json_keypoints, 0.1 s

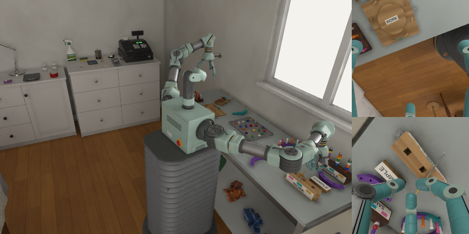R 458 -546 169, 8 -5 -100, -19 98 -7, 18, tips 0 -18 146, 15 9 146, -13 9 147. L 498 414 399, 0 0 -100, 0 -100 0, 142, tips 0 82 147, 71 -41 147, -71 -41 147. Base. Camera -736 -1019 1044, 49 73 -49, 84 -55 2
{"right": {"points": [447.8, -540.2, 288.7, 461.5, -564.9, 170.5, 454.3, -527.7, 168.0], "thumb": [0.0, -17.7, 146.1], "index": [15.5, 8.9, 146.0], "middle": [-12.7, 8.8, 146.8]}, "left": {"points": [497.9, 413.7, 519.0, 497.7, 332.7, 399.0, 497.7, 494.8, 399.0], "thumb": [0.0, 82.0, 146.6], "index": [71.1, -41.0, 146.5], "middle": [-71.1, -41.0, 146.5]}, "base": [0.0, 0.0, 0.000]}

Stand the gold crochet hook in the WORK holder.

{"right": {"points": [468.0, -507.6, 269.9, 474.9, -532.1, 150.1, 462.8, -484.0, 149.8], "thumb": [0.0, -23.0, 146.0], "index": [19.1, 11.0, 146.3], "middle": [-19.2, 12.3, 146.6]}, "left": {"points": [498.1, 414.3, 518.7, 497.9, 333.2, 398.8, 497.9, 495.3, 398.7]}}
